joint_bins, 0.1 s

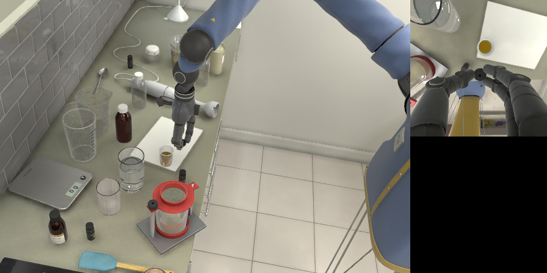R joints 118 30 -126 108 -63 16 -102, 747 -160 1058, 0 0 -100, -7 -100 0, 16, tips 0 -19 176, 15 19 178, -15 20 178. Torso joints 774. Base. Camera 559 892 2022, 8 -75 -66, -98 -18 8

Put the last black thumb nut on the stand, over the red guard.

130 124 129 131 129 128 113 2 128 128 128 128 128 128 128 128 128 128 128 128 128
